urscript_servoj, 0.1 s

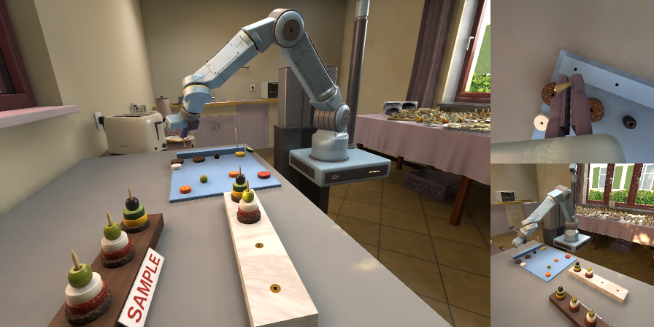R joints 65 39 -27 94 -38 43 -107, 27 -597 107, -51 -31 -81, -52 86 0, 3. Torso joints 483. Camera 903 -577 269, -92 22 -32, 24 97 -4
servoj([1.1381, 0.6746, -0.4739, 1.6424, -0.6643, 0.7438, -1.8664])
rq_move(245)
set_torso([0.483])

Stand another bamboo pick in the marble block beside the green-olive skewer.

servoj([1.0392, 0.6337, -0.4893, 1.7042, -0.6919, 0.7541, -1.8141])
rq_move(255)
